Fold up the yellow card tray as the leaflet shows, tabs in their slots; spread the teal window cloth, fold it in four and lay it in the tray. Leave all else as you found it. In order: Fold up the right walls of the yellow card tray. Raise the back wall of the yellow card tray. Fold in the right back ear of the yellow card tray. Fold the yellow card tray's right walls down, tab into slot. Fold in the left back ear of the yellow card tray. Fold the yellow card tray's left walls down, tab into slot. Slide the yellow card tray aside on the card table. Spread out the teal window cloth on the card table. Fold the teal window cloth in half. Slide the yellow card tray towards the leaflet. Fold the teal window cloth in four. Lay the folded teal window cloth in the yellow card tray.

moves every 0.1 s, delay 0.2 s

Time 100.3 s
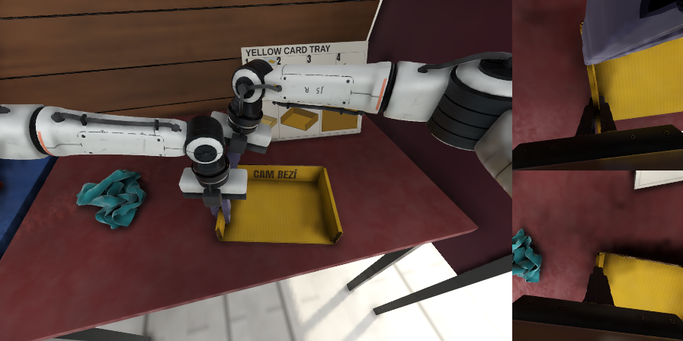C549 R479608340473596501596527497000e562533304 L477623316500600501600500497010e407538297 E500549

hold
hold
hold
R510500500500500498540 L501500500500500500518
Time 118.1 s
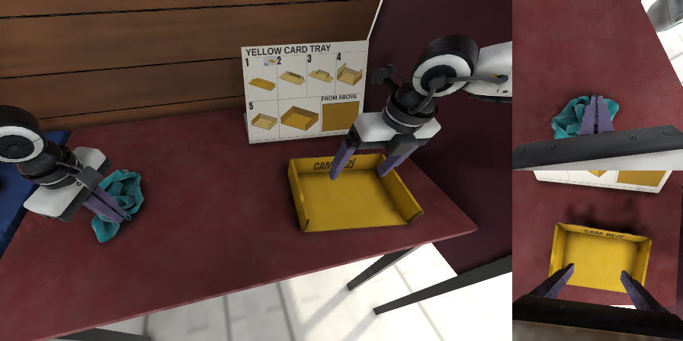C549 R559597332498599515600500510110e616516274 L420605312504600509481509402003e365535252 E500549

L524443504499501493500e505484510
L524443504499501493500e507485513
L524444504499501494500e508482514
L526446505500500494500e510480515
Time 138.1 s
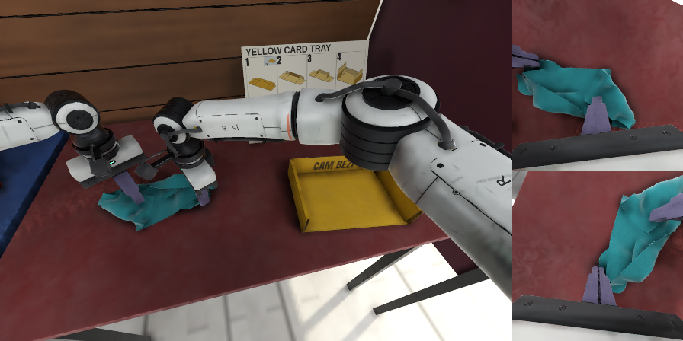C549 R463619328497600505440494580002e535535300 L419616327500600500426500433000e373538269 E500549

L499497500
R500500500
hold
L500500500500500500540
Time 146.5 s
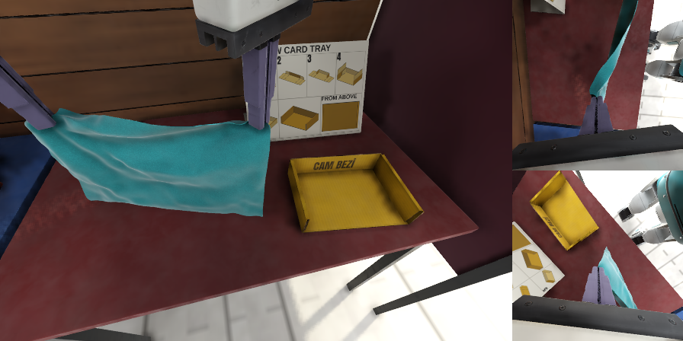C549 R499550318500599510437508422002e570500294 L418549317500600510541509409002e372517262 E500549

hold
hold
hold
hold
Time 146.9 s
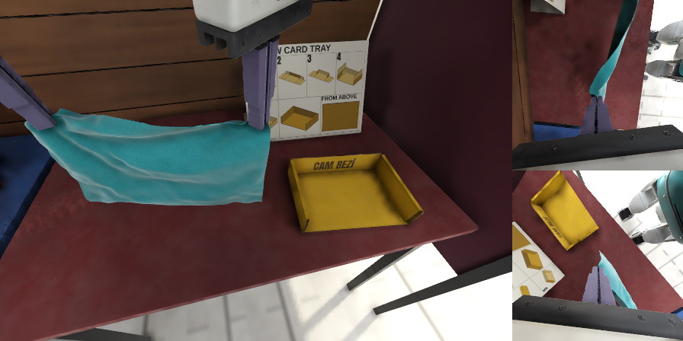C549 R499550318500599510437508422002e570500294 L418549317501600510541509409002e372517261 E500549

hold
hold
hold
hold
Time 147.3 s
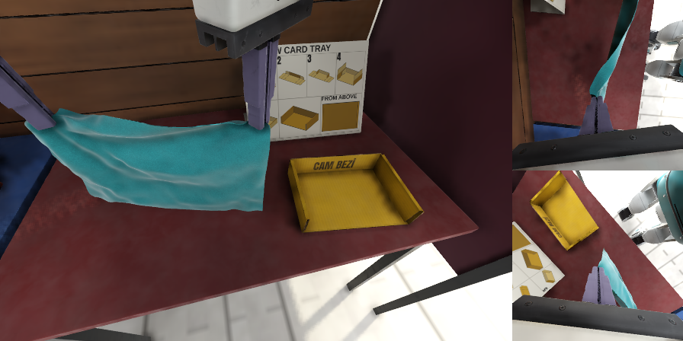C549 R499550318500599510437508422002e570500294 L418549317501600510541509409002e372517261 E500549

hold
hold
hold
hold
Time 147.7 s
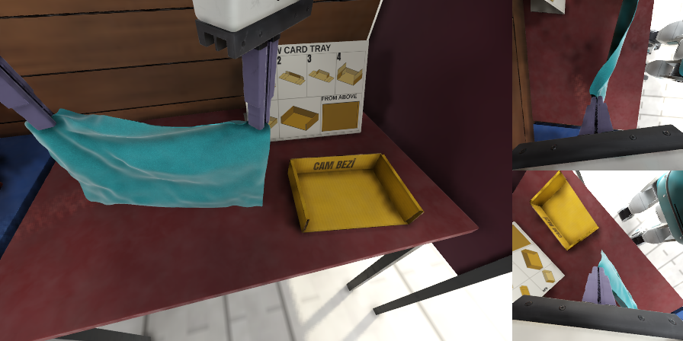C549 R499550318500599510437508422002e570500294 L418549317501600510541509409002e372517261 E500549

hold
hold
hold
hold
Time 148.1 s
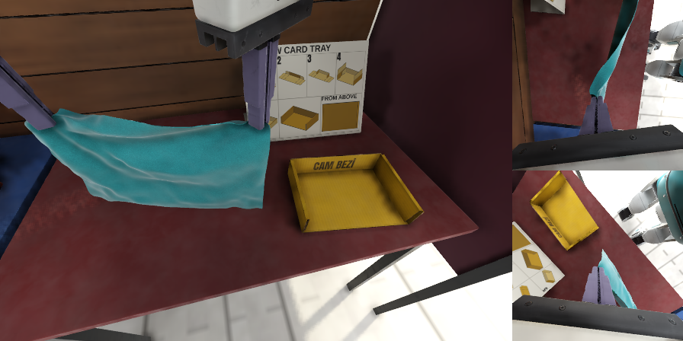C549 R499550318500599510437508422002e570500294 L418549317501600510541509409002e372517261 E500549

hold
hold
hold
hold
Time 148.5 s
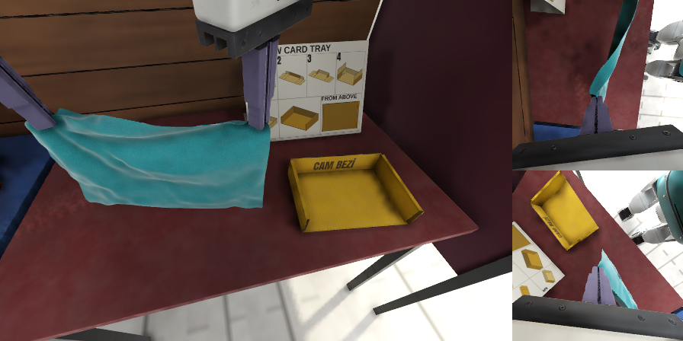C549 R499550318500599510437508422002e570500294 L418549317501600510541509409002e372517261 E500549

hold
hold
hold
hold
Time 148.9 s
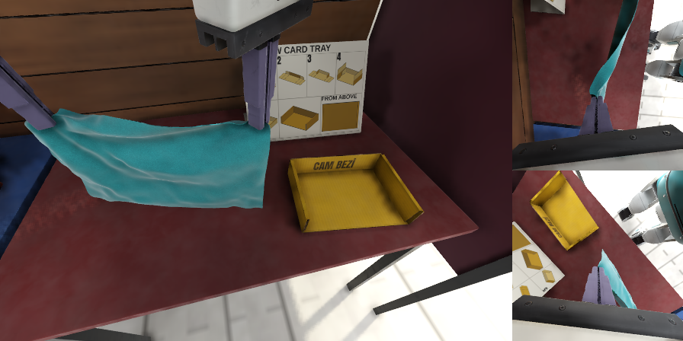C549 R499550318500599510437508422002e570500294 L418549317501600510541509409002e372517261 E500549

hold
hold
hold
hold
hold
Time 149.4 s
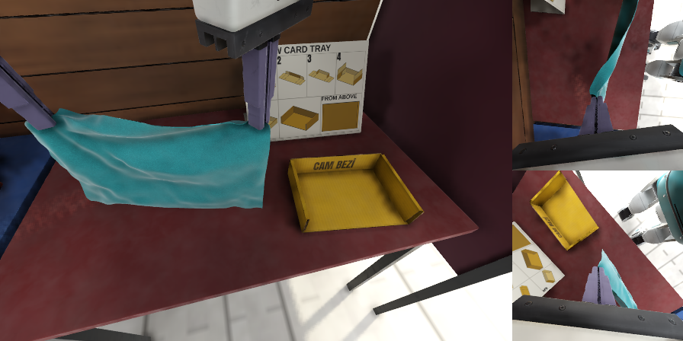C549 R499550318500599510437508422002e570500294 L418549317501600510541509409002e372517261 E500549

hold
hold
hold
R500500484499498500500 L499500483499496500500
R500500468497497500500 L499500465498493500500
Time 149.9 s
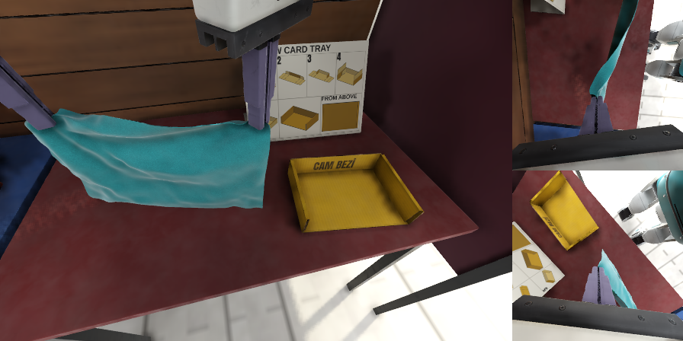C549 R499550318500599510437508422002e570500294 L418549317501600510541509409002e372517261 E500549

R500499461497497499500 L498499458497493500500e489502478
R501500462497497499500 L498500459496493500500e491501479
R501501463496497500500 L499500459496492499500e491500476
R500500463496497500500 L499500459495492499500e492498475
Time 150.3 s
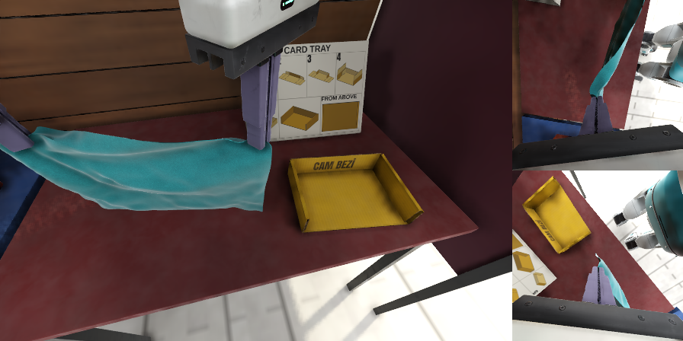C549 R499549303500600507441506419002e573499293 L417549301499600507550507414002e368518253 E500549

R500500463496497500500 L498500459496493499500e494497474
R500502466496497500500 L498501462496493500500e494497473
R500506478497498500500 L499506475497494500500e496501482
R500512492 L500512490497496500500
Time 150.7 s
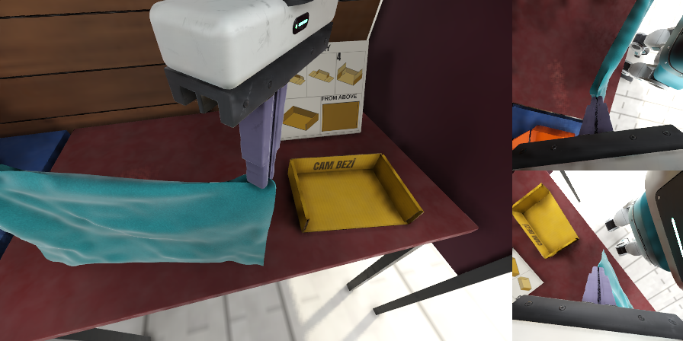C549 R500550286500600501445501416002e573497292 L416550282500600502561502421002e364517241 E500549

R500518507 L499518506
R500522517499499500500 L499522516
R500523520 L500523520
R500524520 L500524520
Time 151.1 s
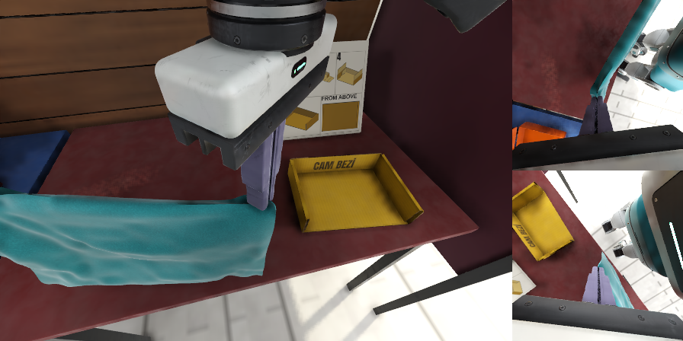C549 R500557288500600500446500416002e574501294 L416557284500600499563500422002e364519240 E500549

R500526521 L500526521
R500529522 L500529522
R500533524 L500533523
R500536524 L500535524e502501509
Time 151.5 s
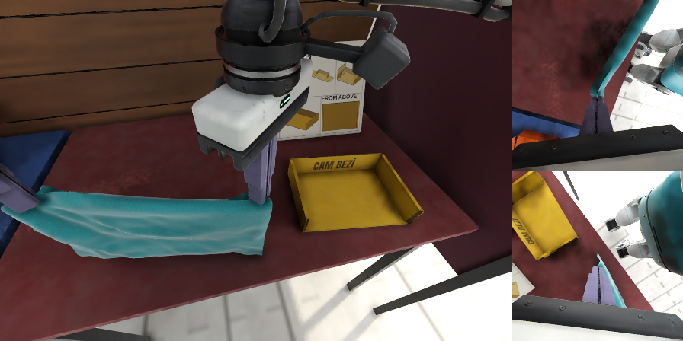C549 R500569297500600499446500416002e574509297 L416569294500600499563500422002e364521244 E500549

R500537524 L500536525e503499511
R500536525 L500536525
R500535525 L500536525
R500535526 L500535526
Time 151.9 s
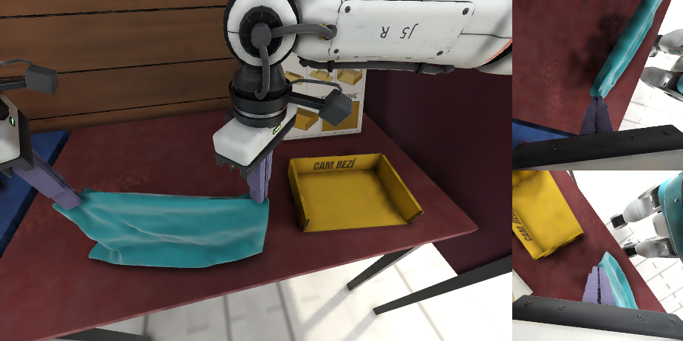C549 R499587310500600499446499416002e574518300 L416587306500600499562499422002e366521249 E500549

R500534527 L500533528
R500532529 L500532530
R500530531 L500531532
R500530532 L500530533e514501526
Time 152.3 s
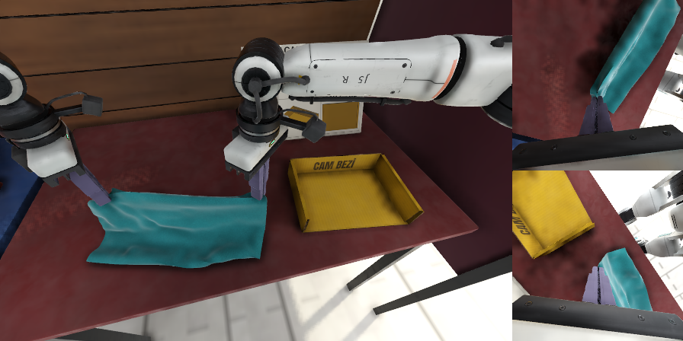C549 R499600320500600499446499416002e572527302 L416600316500600499562499422002e369522259 E500549

R500529533 L500528533e515503526
R499527533 L500526533e515506524
R499522532 L500522533e517505524
R500516531 L500516532
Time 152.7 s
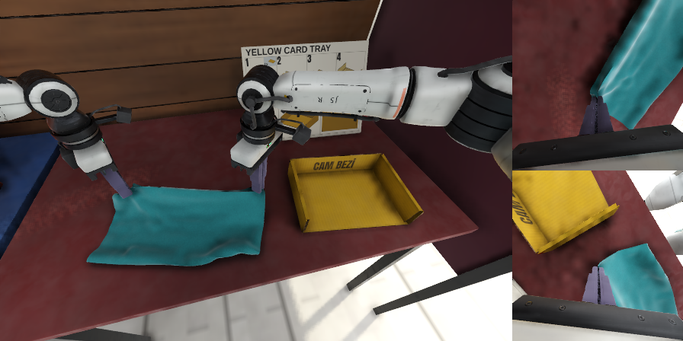C549 R499615336500600499446499416002e567535304 L416615332500600499562499422002e376524271 E500549

R500511531 L501511532
R500510531 L500510532
R499509532 L500509532
R499509530 L500508530
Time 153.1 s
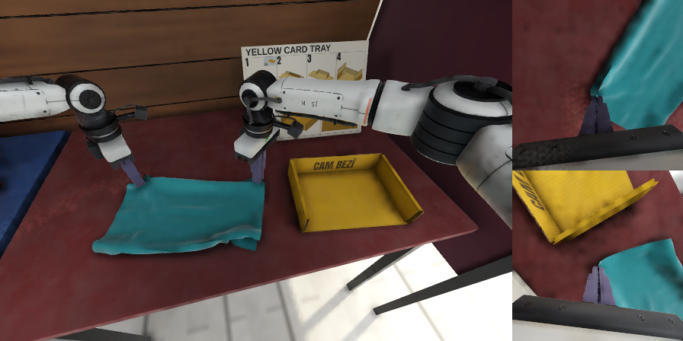C549 R499619349500600499446499416002e558540304 L416619345500600499562499422002e385528281 E500549

R500505519 L500505518
L500501506
hold
hold
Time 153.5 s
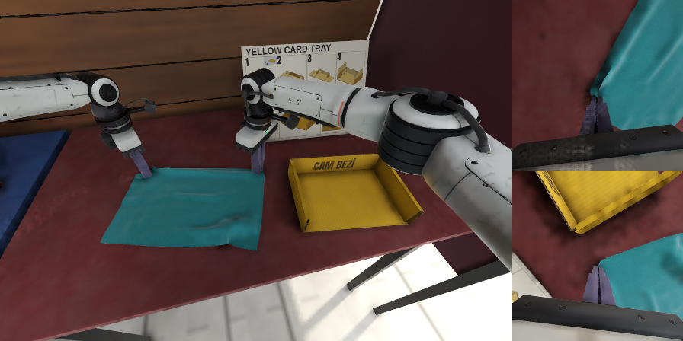C549 R499622357500600499446499416002e551542303 L416622353500600500562500422002e390531287 E500549

hold
hold
R499499500500500500536 L500500500500500500536
hold
R500500500
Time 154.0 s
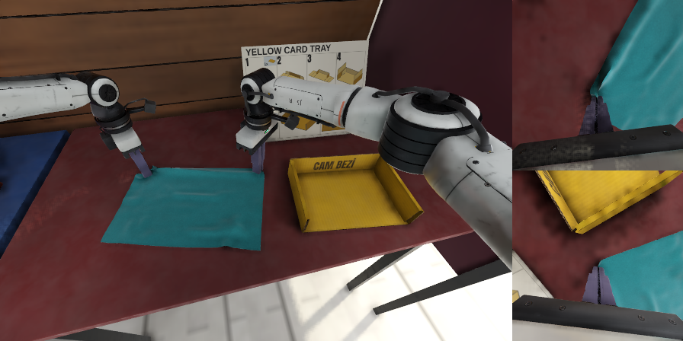C549 R499622357500600500446500416002e551542303 L416622353500600500562500422002e390531287 E500549

hold
hold
hold
R502496501 L498495501
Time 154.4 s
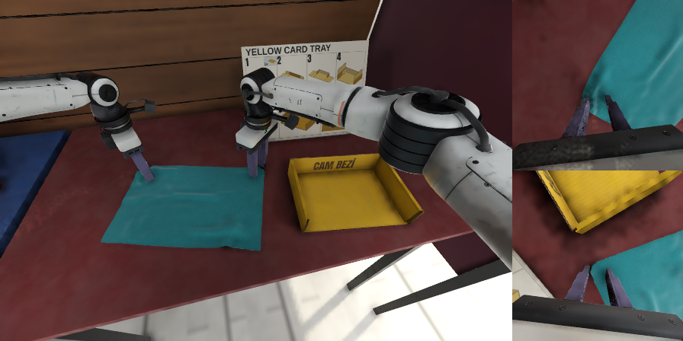C549 R499622357500600500446500416038e551542303 L416622353500600500563500422038e390531286 E500549

R506487503 L494486503
R509476505500501500500 L491475504e498489497
R508467504 L492466504500499500500e499484497
R508462501499506501500 L495463509499495499500e506485503
R509464497496513503500 L497466519497487497500
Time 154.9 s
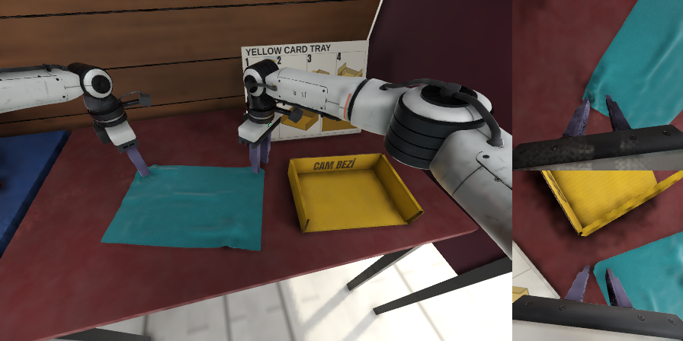C549 R502614358500600500445500416038e554537304 L413614354500600500563500422038e389526285 E500549

R509475497496514503500 L500475520496487496500
R504489499 L501490510
L499498502500498500500
L499500500
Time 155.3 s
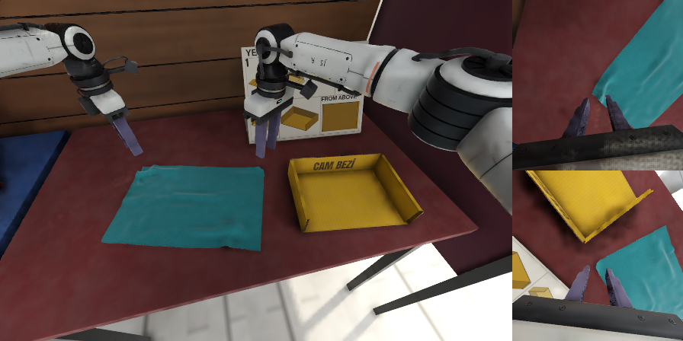C549 R505601358496600497433495426038e558532304 L412601361505600496573494432038e396525290 E500549

hold
R498512499499500500504 L500511500500500500504
R492530497 L498530498
R488542497 L496542497
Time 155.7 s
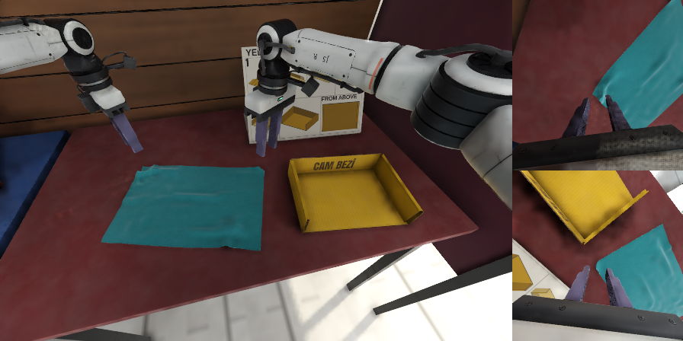C549 R505601358496600496433495426038e557533304 L412601361504600497574495433038e396525290 E500549

R488544498 L496543498
R492537498 L498537498e502515503
R496527499501500500500 L499528499
R500516500 L500516500
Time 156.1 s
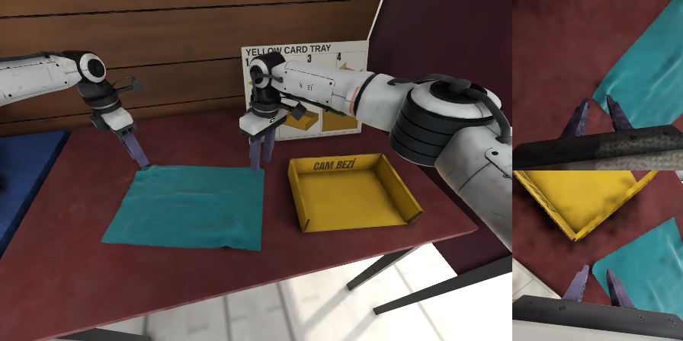C549 R501619356496600495433494426042e552543303 L411619360505600496574494433042e396534291 E500549

R500507500 L500506500
hold
hold
R500502500499500500493 L500502501500501500493
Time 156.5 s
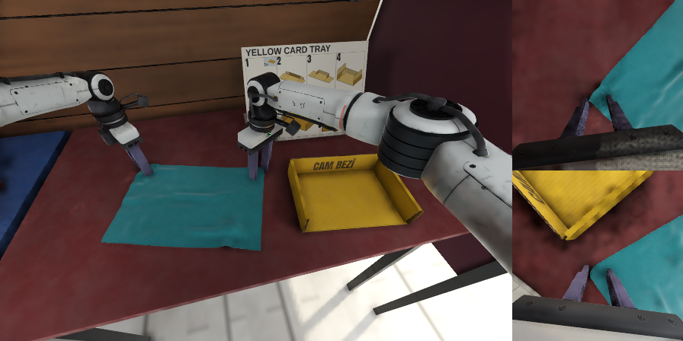C549 R500624357497600497433495426042e551545304 L411624360504600497574495433042e396535291 E500549

hold
R500502500500500501493 L500502501500500500493
hold
R499502499499500500493 L501502500499500499493
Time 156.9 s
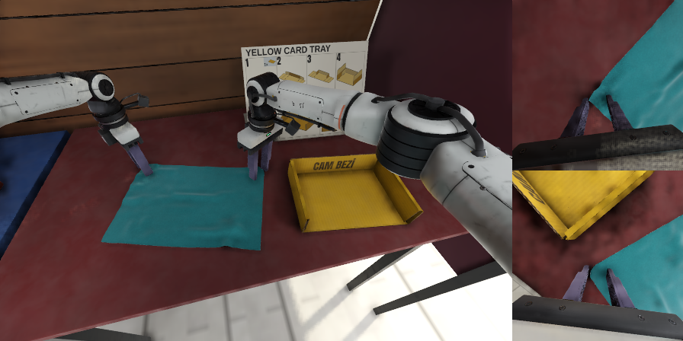C549 R500624357497600497433495426035e552544304 L410624360504600497574495433036e396535291 E500549

hold
R499502499499500501493 L502502499500500500493
hold
R499502499499500500493 L501502499499501499493
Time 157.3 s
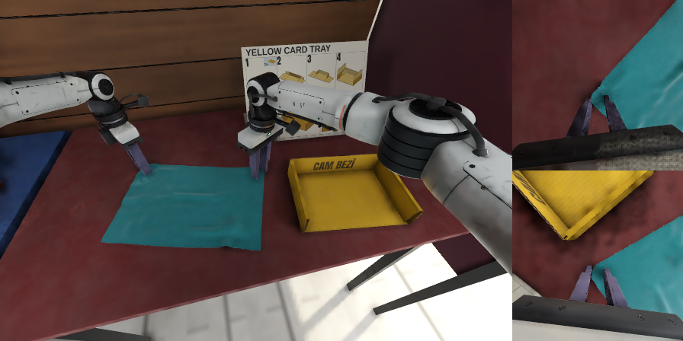C549 R500624357497600496433495426022e551544303 L410624360504600497574495433023e396535291 E500549

hold
R499502499500500500494 L500502500500500500493
hold
R501502500500500500497 L499502500500500500497
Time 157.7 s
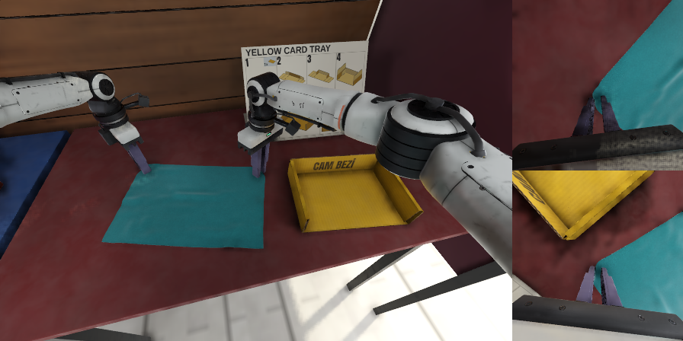C549 R500624356497600496433495426009e551545303 L411624360504600496573494432010e396536292 E500549

hold
R501502500500500500497 L499502500500500500497
hold
hold
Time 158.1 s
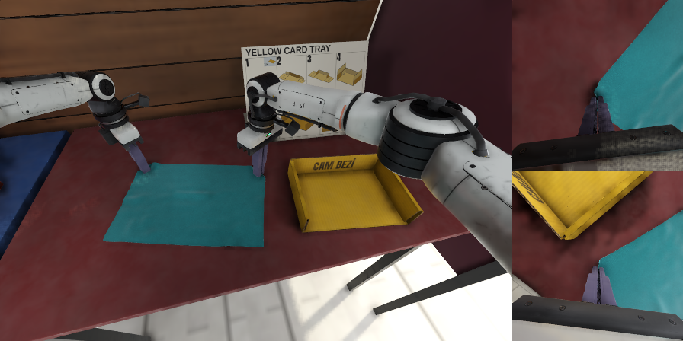C549 R500624356496600496433495426002e552544303 L411624360504600497573494432002e396536291 E500549

hold
R501496500 L499495500
R501484500 L499484500
R501480501 L499480500
R501488500 L499488500
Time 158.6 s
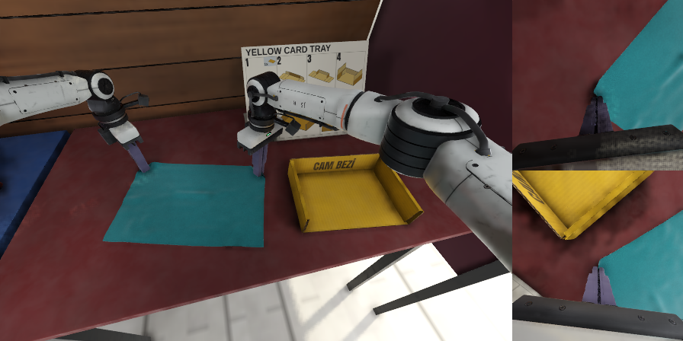C549 R500621356496600496433495426002e553543303 L411621360504600497573494432002e395534290 E500549

hold
hold
hold
hold
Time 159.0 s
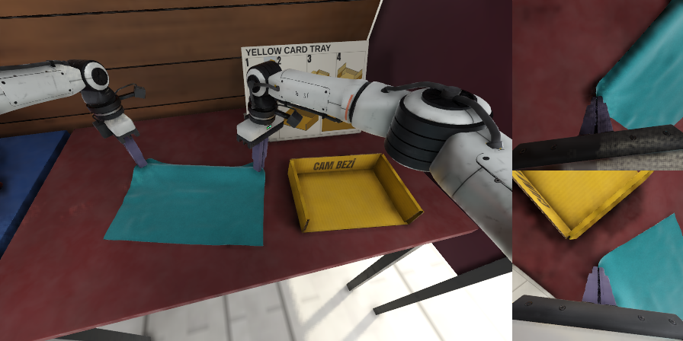C549 R500618356496600496433495426002e553541304 L411618360504600496573494432002e395533290 E500549

R501493490501494499500 L499492491501510501500
R500485481502487498500 L498484482502520502500
R500480477502485498500 L498480477502524502500e479482482
R501481477501484498500 L498482477502525502500
R501482477502483498500 L499483478502524501500
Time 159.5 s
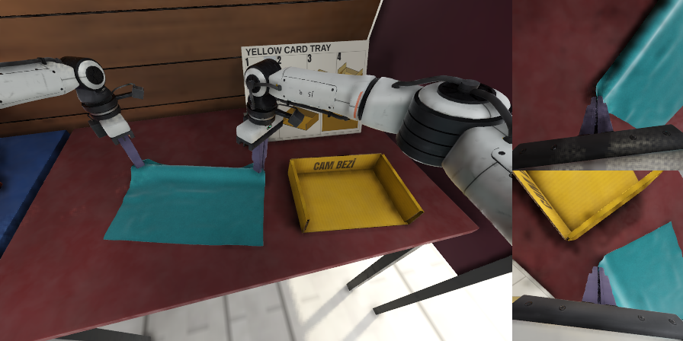C549 R500614351498600499442498418002e559537304 L411614355502600498559497419002e388528285 E500549

R501483476503482498500e514483499 L498483477503524502500
R501484475504480498500 L498484475505524502500
R501485474505478497500 L498486474505524502500
R501487474505477497500 L498487474505524502500
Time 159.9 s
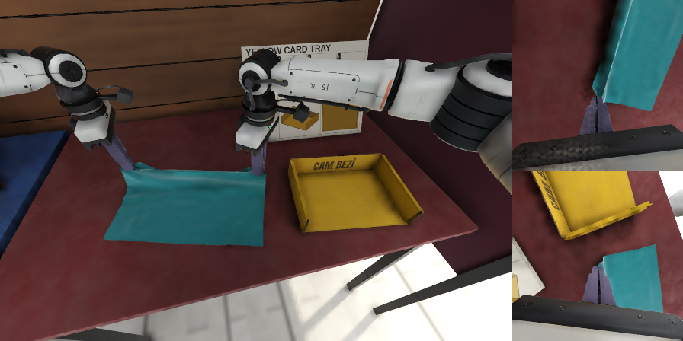C549 R500606341500600503466503406002e567530303 L410606345500600503526503403002e378523274 E500549

R501490474505476497500 L497490474505524502500
R501494474505476496500 L498495474505524503500e482501469
R500500473504476496500 L498500473505524503500
R500507473503476496500 L499506473504524503500
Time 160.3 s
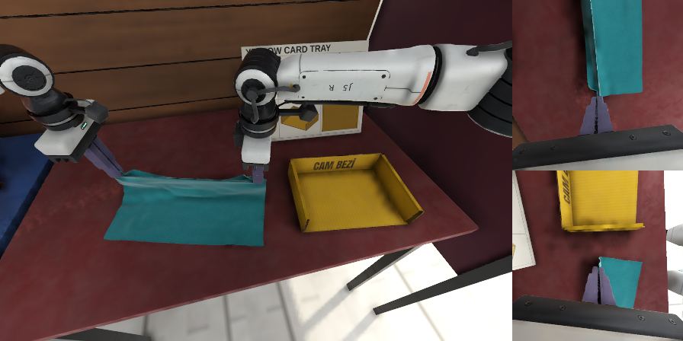C549 R500601328501599514505514401002e572525302 L410601332500599513485513402002e370524260 E500549

R500513473502476495500 L499513472503524504500
R500517473502476495500 L499518472502524505500
R500519472502476495500 L499520472502524505500
R500520472502477495500 L499521472503524504500
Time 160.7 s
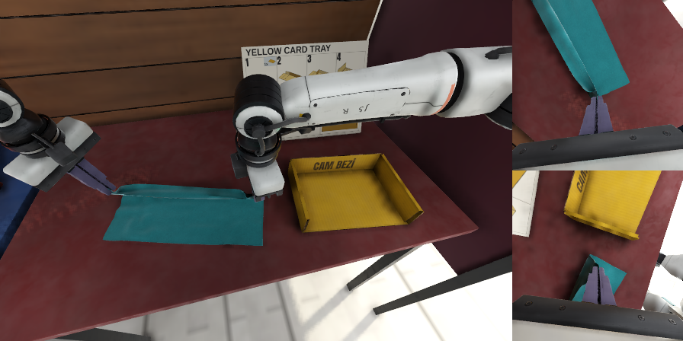C549 R499605317501598518537516409002e573526302 L410605321500598518455517412002e364529248 E500549

R500519474502478495500 L499519474503523504500
R500512484501486497500 L499512484501514503500
hold
R501501500
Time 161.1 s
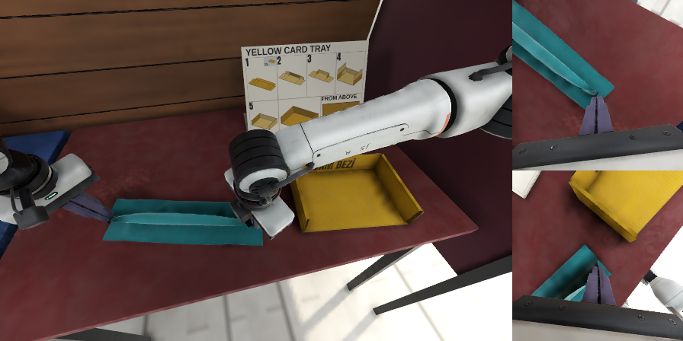C549 R499613306501597522566516427002e570528303 L410613310502597522427516433002e362534238 E500549

L499500500500500500500
hold
hold
L499500501500500501500
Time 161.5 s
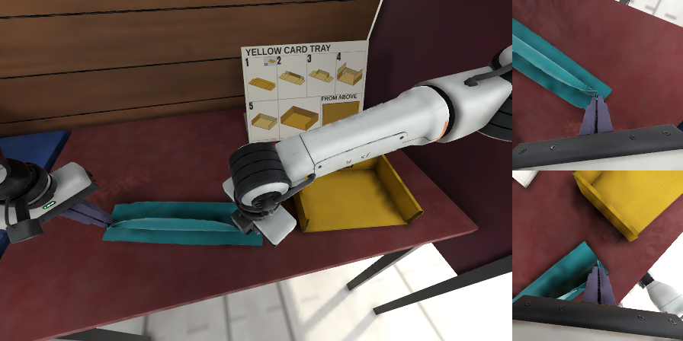C549 R499614305500598522568516428002e570528303 L410613310502598522426516435002e361535237 E500549

R501502500 L499502499
R501509497502500499500 L499509494502499501500
R500515495503499499500 L498515490503498500500
R500517494503498500500 L498517488503498500500
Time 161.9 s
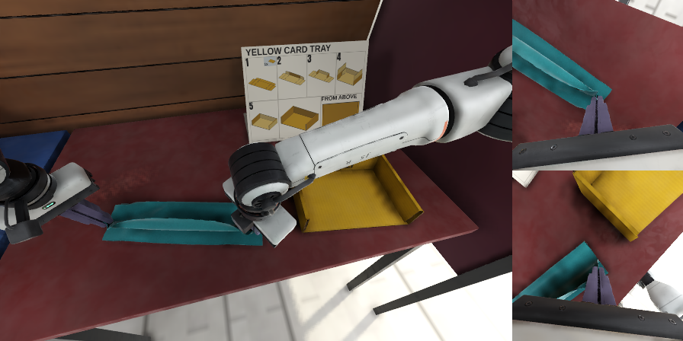C549 R499614305501597522568516428002e570529303 L410614309501597523426516435002e361535236 E500549

R500515495503499500500 L499515489503498500500
R501508497 L499509494
R501502499
hold
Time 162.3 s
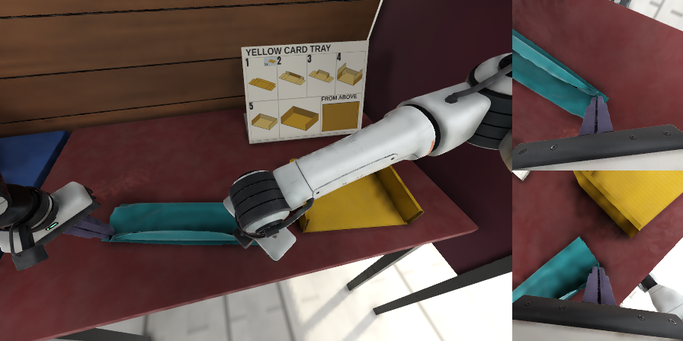C549 R499621303500596527570519431002e568532303 L410621304501596527428520434002e361538231 E500549

hold
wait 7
R500489510497500500500 L498490512497500501500
R500478520495500500500 L499480524495500501500
R500475524494500500500 L500476529494500501500
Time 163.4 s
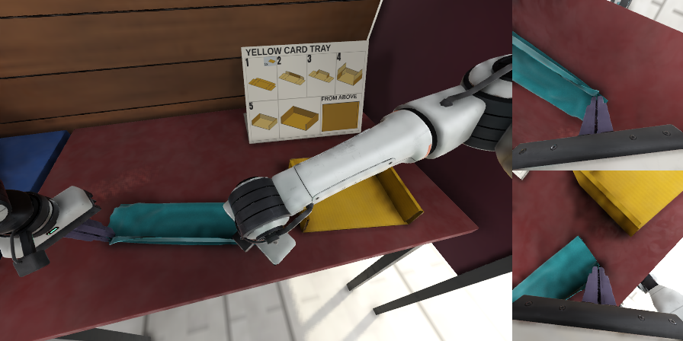C549 R499621303500596526570519431002e569531303 L410621305501596526428519434002e361537234 E500549

R500476524494500499500 L500478529494500501500
R500479526495500499500 L500482530494500500500
R500485527495500500500 L500487530495500500500
R501490529495500500500 L500493531496501501500
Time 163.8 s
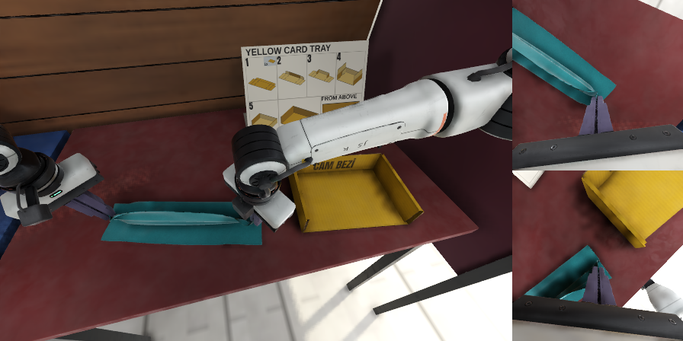C549 R499610313500598518570512430002e572527302 L410611317501598517428512432002e364531249 E500549

R501493530495500500500 L500497532496501501500
R500495530496500500500 L500499532496500501500
R500496528497500500500 L500500530496500500500e518493530
R500499514 L499501516499500500500
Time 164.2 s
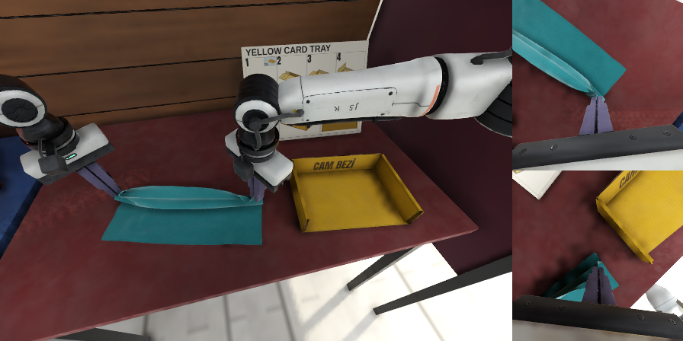C549 R499606326500600509570507429002e571528303 L410608331501600510427507432002e371527264 E500549

R500503498502500500500 L499501500503500501500
R500506483505500499500e506494498 L499503484506500501500
R501508474507500499500 L499504476507500500500
R501510471507500499500 L499506473506499500500
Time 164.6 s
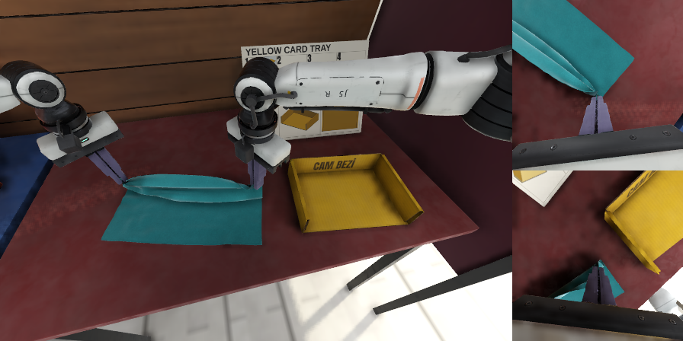C549 R499606329500600510570507429002e571527302 L410608335500600510427507432002e371527264 E500549

R500511473506501500500 L499508475505499500500
R501514477504501500500 L500511478505500500500
R501515480503500500500 L500513481504500500500
R500516481503500499500 L499514483503500500500
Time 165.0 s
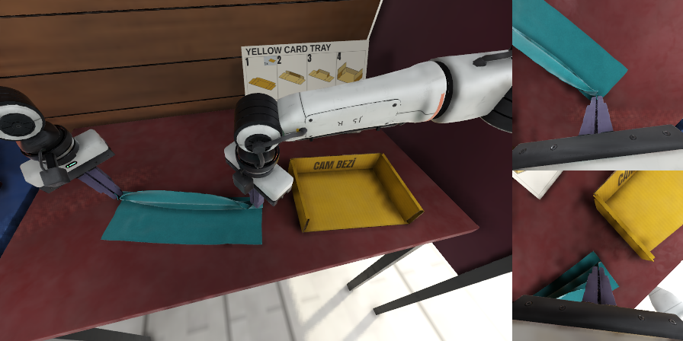C549 R499610317500598520569515429002e572526302 L410611324500598519428514432002e365531251 E500549

R500516482503500499500 L499515483503500500500
R501517482503500499500 L499516483503500500500
R501515483503500500500 L500515485503499500500
R501509490 L500509491
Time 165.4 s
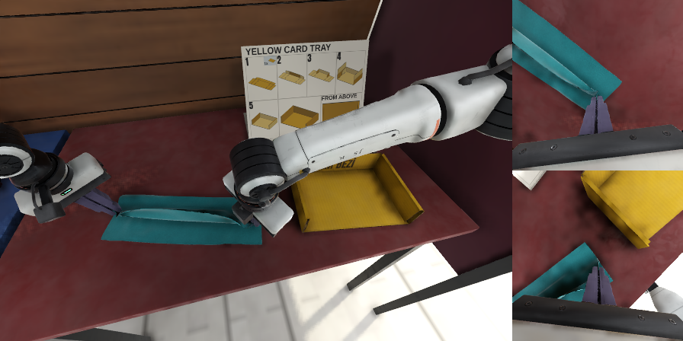C549 R499617309500597525569518430002e569529303 L410617317501597525428518433002e363534243 E500549

R500503497
hold
hold
hold
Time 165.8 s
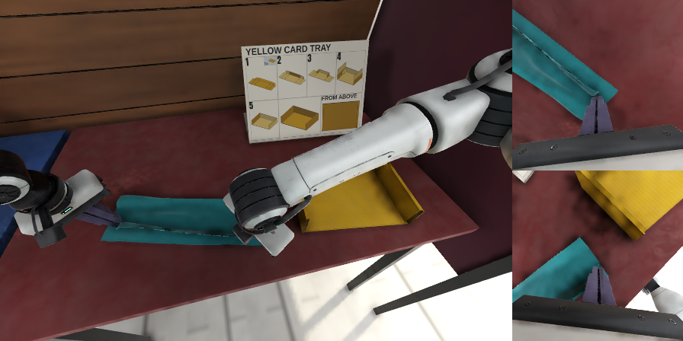C549 R499621306500596527569519431002e568530303 L410621313501596527428519433002e362535241 E500549

hold
hold
R501500500500500500518 L499500500500501500518
hold
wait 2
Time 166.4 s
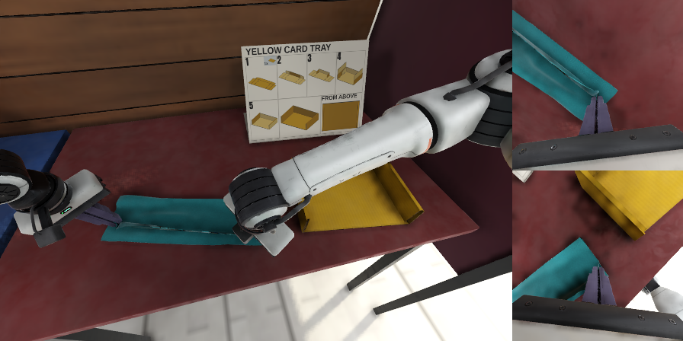C549 R499621306500596527569519431002e568530303 L410620313501596527428519434002e362535241 E500549

R499500500
hold
R500500499 L500500499
R503502495496500500500 L497502493496500500500
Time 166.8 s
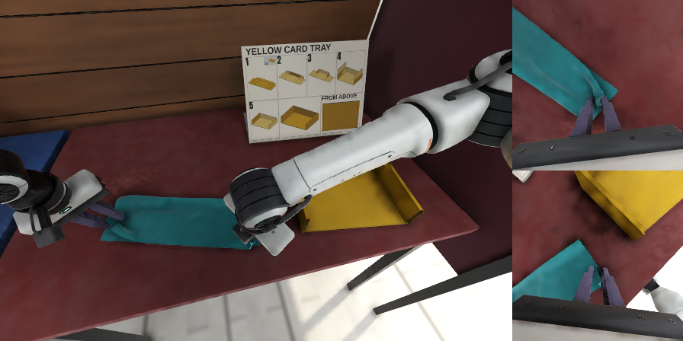C549 R499621306500596527569519431020e568530303 L410620314501596527428519434020e362535240 E500549

R506503489491500500500 L492503485491500501500
R508502485492499500500 L489502480492500500500
R509501484495499500500 L488501478496500500500
R508496484497500500500 L488496479497501500500
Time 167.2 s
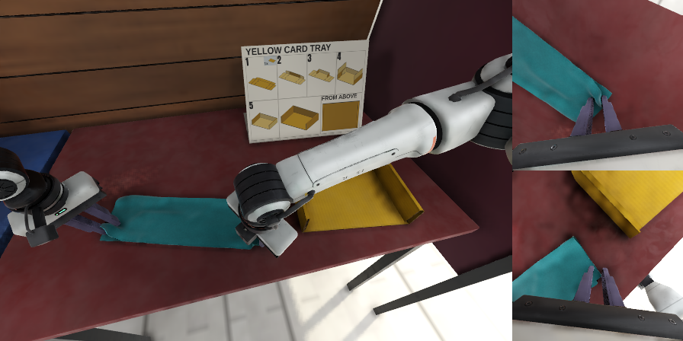C549 R501622301500598518570513429020e571531303 L406621308501598518428513432020e361536238 E500549

R508488488497500500500 L490489484496501500500
R509476498497498499500 L495477493496501500500
R512466507496495499500 L499468501496502501500
R523469517498489499500 L501475504496505501500
